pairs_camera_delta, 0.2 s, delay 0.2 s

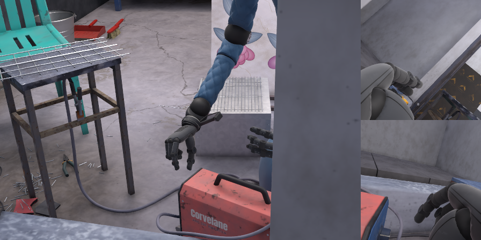R 5 143 1590, 4 99 -14, -76 -6 -65, 26, tips 17 17 123, 26 76 125, 6 44 75, -13 40 67. L 234 31 1336, -63 -37 69, 76 -11 64, 96, tips 17 13 122, 29 -106 123, 6 -107 125, -18 -107 121. Camera 1088, -5 -89 -46

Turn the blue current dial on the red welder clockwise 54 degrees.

R: position x=+2 y=+14 z=-7 rotation rx=+4.0 ry=-2.7 rz=+0.5 grip=+1 thumb thumb_x=+0 thumb_y=+0 thumb_z=+0 index index_x=+0 index_y=+0 index_z=+0 middle middle_x=+0 middle_y=+0 middle_z=+0 ring ring_x=+0 ring_y=+0 ring_z=+0 | L: position x=+0 y=+0 z=+0 rotation rx=+0.0 ry=+0.0 rz=+0.1
